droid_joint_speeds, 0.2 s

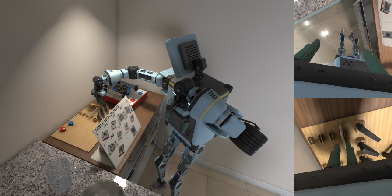R joints 89 71 -87 69 -91 82 143, 455 -595 973, 0 0 -100, -58 81 0, 15. L joints 133 41 -84 112 125 -104 77, 326 166 1287, 0 0 -100, 0 -100 0, 110. Torso joints 508. Base. Camera 834 578 1825, -51 -67 -54, -83 55 10

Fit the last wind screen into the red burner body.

[0.00, -0.01, 0.00, -0.02, 0.00, 0.00, -0.01, 0.86, 0.00, -0.01, 0.00, -0.01, 0.00, 0.00, -0.01, 0.00, 0.000, 0.000, 0.000, 0.00]
